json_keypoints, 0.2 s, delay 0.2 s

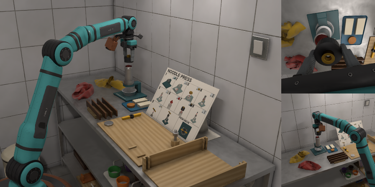R 741 440 267, 0 -1 -100, 35 -94 1, 59. Camera 171 -1348 767, 32 87 -37, 94 -34 0
{"arm": {"points": [740.8, 440.8, 387.1, 727.1, 476.8, 266.8, 754.8, 402.7, 267.4]}}

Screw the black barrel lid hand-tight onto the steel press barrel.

{"arm": {"points": [743.7, 458.8, 387.3, 731.2, 490.7, 267.2, 757.0, 426.7, 267.3]}}
